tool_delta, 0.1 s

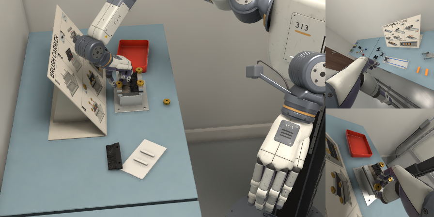R -161 1040 1305, 0 100 0, 75 0 66, 17, tips 14 30 124, 24 62 125, 6 62 125, -11 43 56, -22 42 51. L 192 713 595, 0 100 0, 52 0 85, 96, tips 15 12 123, 21 -106 124, 4 -106 125, -13 -107 122, -28 -104 102. Camera 1998, -1 66 75, 100 1 0

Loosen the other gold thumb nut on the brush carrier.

R499501499500500444485t501513497i499492497m500495498r500500500l500500500 L500501499500500500500
